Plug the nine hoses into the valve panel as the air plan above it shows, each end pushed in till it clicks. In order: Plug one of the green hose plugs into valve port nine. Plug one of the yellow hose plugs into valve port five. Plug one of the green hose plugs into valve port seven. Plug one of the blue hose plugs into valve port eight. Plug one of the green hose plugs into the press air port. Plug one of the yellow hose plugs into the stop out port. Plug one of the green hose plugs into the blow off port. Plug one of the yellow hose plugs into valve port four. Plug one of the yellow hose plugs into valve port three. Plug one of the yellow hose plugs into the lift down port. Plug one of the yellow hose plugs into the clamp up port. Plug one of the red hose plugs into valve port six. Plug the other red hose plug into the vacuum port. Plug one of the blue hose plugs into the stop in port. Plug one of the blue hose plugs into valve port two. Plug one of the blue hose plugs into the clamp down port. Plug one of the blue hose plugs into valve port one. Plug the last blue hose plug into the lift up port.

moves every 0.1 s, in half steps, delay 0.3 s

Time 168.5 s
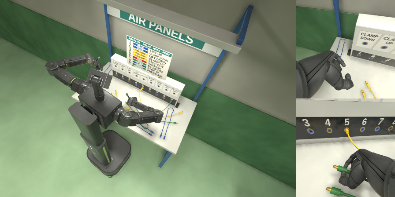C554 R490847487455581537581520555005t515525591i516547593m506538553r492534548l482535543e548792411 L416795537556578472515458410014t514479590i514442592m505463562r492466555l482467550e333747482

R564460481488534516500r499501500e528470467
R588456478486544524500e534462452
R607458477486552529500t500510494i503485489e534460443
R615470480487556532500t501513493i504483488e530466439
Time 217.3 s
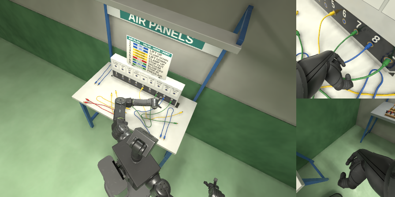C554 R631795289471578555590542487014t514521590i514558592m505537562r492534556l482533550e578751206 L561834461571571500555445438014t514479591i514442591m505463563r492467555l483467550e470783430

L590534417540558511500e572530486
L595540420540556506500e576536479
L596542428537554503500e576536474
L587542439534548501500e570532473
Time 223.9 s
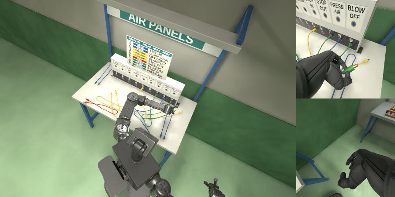C554 R631795289471578555590542488014t514521590i514558592m505537562r492534556l482533550e578751206 L586810436564577492537461416003t515473591i515452593m505462553r492464547l482465543e493765433

L433500611463448472500t503478486i505521484
L443528606468450471500t503477485i505521483
L455544596474454472500t503476484i505522482
L475544585483464477500
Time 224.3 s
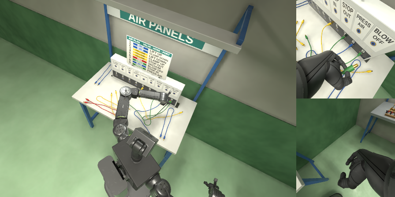C554 R631795289471578555590542488014t514521590i514558592m505537562r492534556l482533550e578751206 L574798451574567496552438441003t515473591i515452593m505462553r492464547l482465543e479752435

L495536575488474484500i505522482
L511522566
L522514558
L523508545501498498500
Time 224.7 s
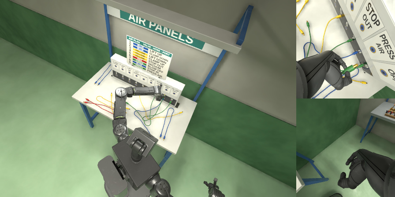C554 R631795289471578555590542487014t514521590i514558592m505537562r492534556l482533550e578751206 L567803469584554508553422468003t515473591i516452593m505462553r492464547l482465543e472757434

L517504530
L509500517
Lt503478485i505521483
Lt502482489i504517487m500500499r500499499l500499499
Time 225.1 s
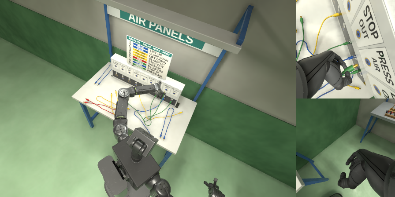C554 R631795289471578555590542487014t514521590i514558592m505537562r492534556l482533550e578751206 L570807480585551511552419473003t515473591i515452593m505462553r492464547l482465543e478759435

Lt501487493i503513492
Lt501488493i503512492
hold
Lm500500501l500500501
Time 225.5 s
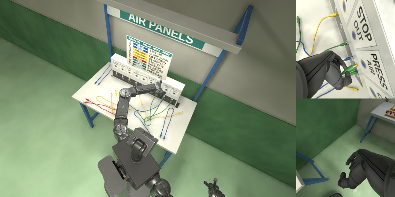C554 R631795289471578555590542487014t514521590i514558592m505537562r492534556l482533550e578751206 L571807482586551512552419473003t515473591i515452593m505462552r492464547l482465542e480759435

hold
L499498497
hold
L499498497
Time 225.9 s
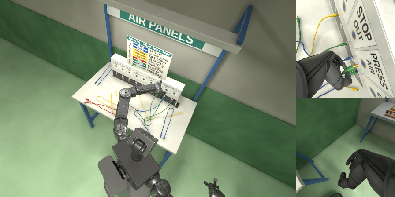C554 R631795289471578555590542487014t514521590i514558592m505537562r492534556l482533550e578751206 L571807482585551512552419473004t515473591i515452593m505462552r492463546l482464542e480759435

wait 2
L500498500
L503498502
L507498504
L508498507
L507498508
L506498510
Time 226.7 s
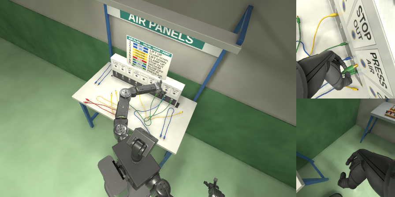C554 R631795289471578555590542487014t514521590i514558592m505537562r492534556l482533550e578751206 L571807482585551512552419473004t515473591i515452593m505462553r492463546l481464543e480759435

L505498512t500488494
L505498512
L503498511
L503498506
